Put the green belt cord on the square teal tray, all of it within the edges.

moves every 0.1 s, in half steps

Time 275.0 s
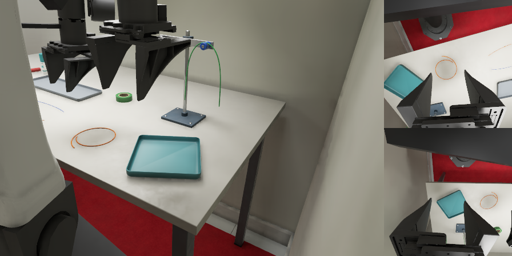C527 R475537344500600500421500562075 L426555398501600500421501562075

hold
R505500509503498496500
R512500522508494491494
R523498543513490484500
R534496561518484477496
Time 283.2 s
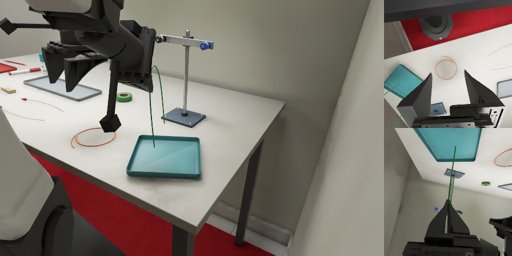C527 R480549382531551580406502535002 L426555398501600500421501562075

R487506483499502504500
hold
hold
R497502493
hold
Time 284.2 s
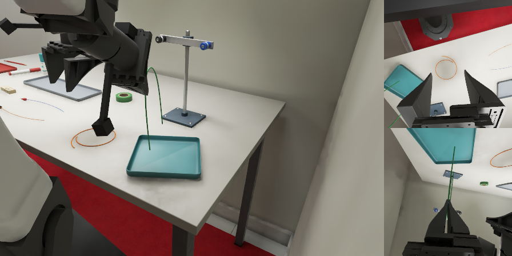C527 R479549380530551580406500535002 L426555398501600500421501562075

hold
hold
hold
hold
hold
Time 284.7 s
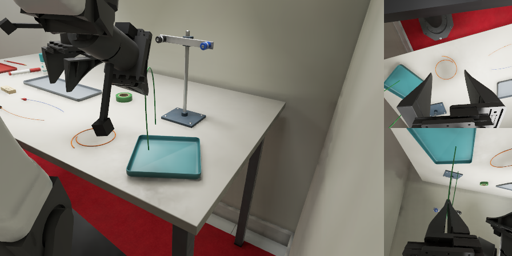C527 R479549380530551580406500535002 L426555398501600500421501562075

hold
hold
hold
hold
hold
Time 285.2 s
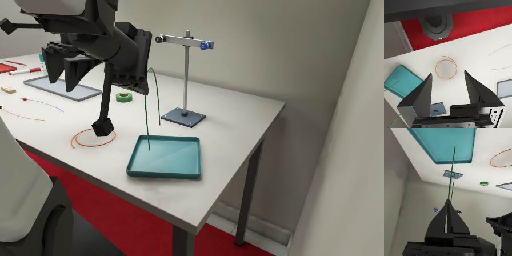C527 R479549380530551580406500535002 L426555398501600500421501562075

hold
hold
hold
hold
hold
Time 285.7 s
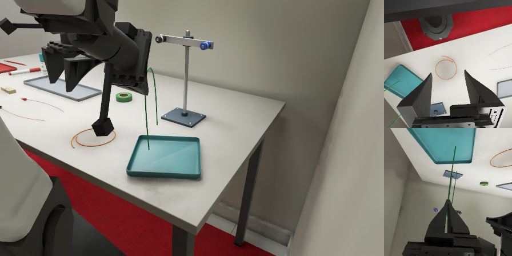C527 R479549380530551580406500535002 L426555398501600500421501562075

hold
hold
hold
hold
hold
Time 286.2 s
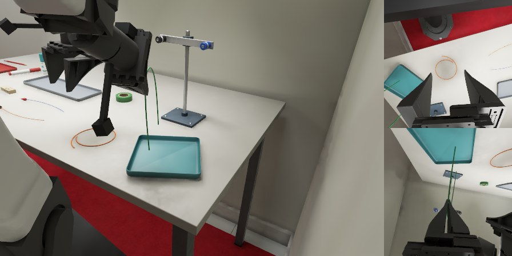C527 R479549380530551580406500535002 L426555398501600500421501562075

hold
hold
hold
R497516495502508500500
R495530493504516499500
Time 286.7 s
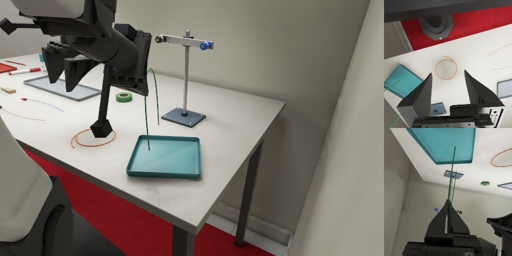C527 R479550380532551580407500537002 L426555398501600500421501562075

R493548491504526499500
R498558487502534498500
R505558481496538501500
R512550476491536505500
R519542475486534512500
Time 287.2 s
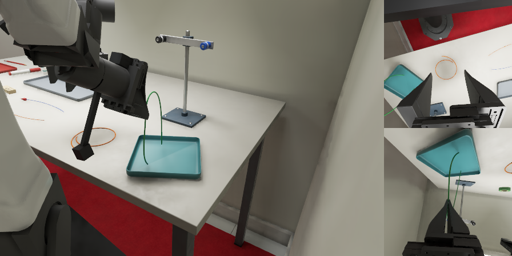C527 R480563375553553566422500562002 L426555398501600500421501562075

R522534479481532517500
R520526487480530521500
R522524490480528521500
R518528491480526523500
R515532495479526525500
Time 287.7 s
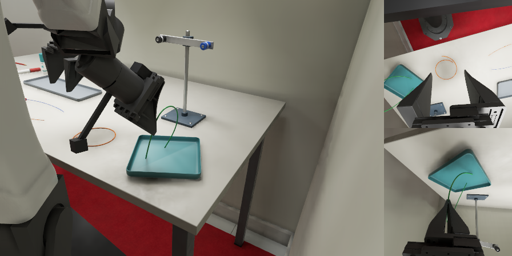C527 R484570372555572543438500579002 L426555398501600500421501562075

R511534498481526527500
R508534499483526529500
R506536503483526529500
R505536505485524530500
R501540508485526530500
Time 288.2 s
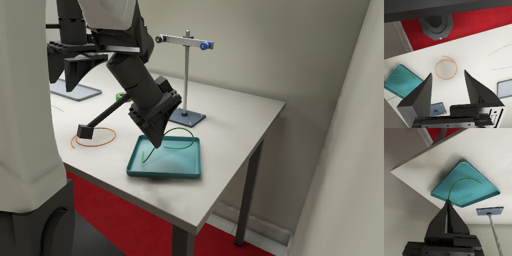C527 R486578372542588521456500590002 L426555398501600500421501562075

R501540508487526530500
R498544512489526530500
R498544512490526533500
R496546513490526533500
R495544515491526531500
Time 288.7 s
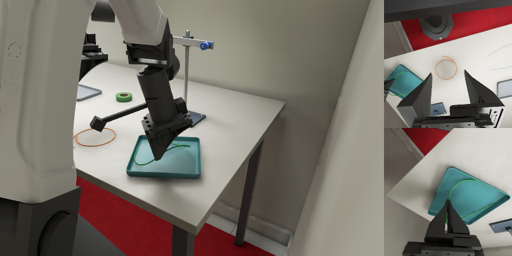C527 R485588375521598506476500597002 L426555398501600500421501562075

R494540513494522525500
R496532511495518519500
hold
R501510504499506506500
hold
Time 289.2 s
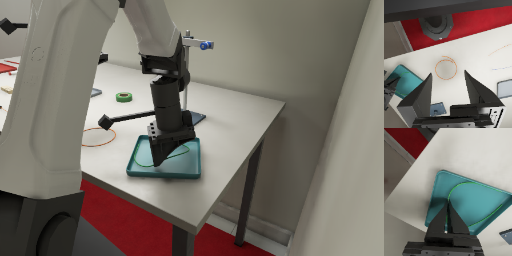C527 R484593376510599502485500599002 L426555398501600500421501562075

hold
R500504502500502500540
R500504502500502500540
R502504500500502502538
hold
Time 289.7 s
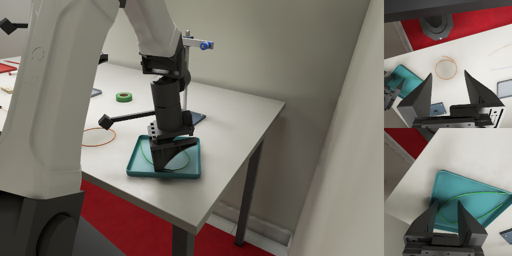C527 R484593376510599502485500599046 L426555398501600500421501562075

R500502502
R502490502
R502472500500500500507
R500444502
R501414504502502500518
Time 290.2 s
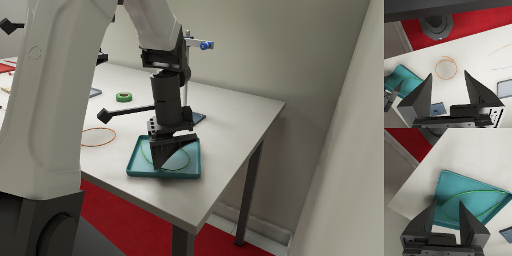C527 R484588375509600499485502599064 L426555398501600500421501562075

R502390500504502499500
R497382485504500499504
R490398452
R481422424
R482450420
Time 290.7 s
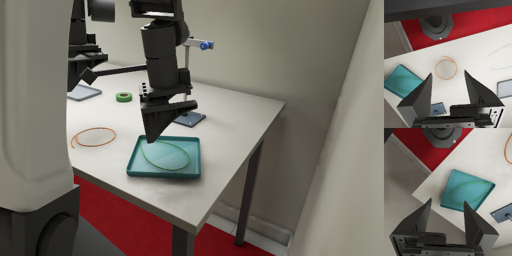C527 R481565366510599501485500599075 L426555398501600500421501562075

R486470431
R493486456
hold
R500498490500500500500
hold
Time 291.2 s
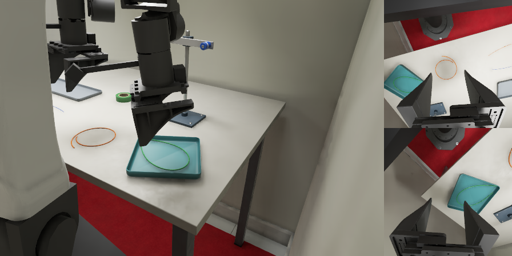C527 R480563359510599501486500599075 L426555398501600500421501562075

hold
hold
hold
hold
hold
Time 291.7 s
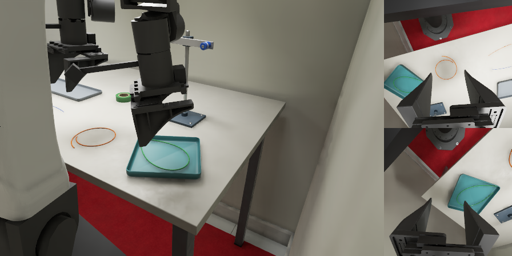C527 R480563359510599501486501599075 L426555398501600500421501562075

hold
hold
hold
hold
hold
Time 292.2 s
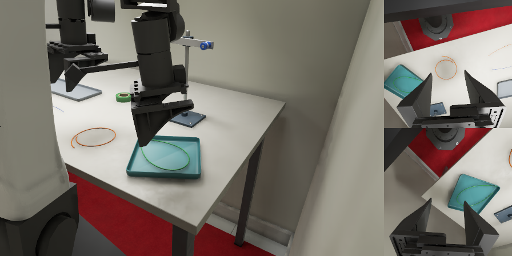C527 R480563359510599501486501599075 L426555398501600500421501562075

done
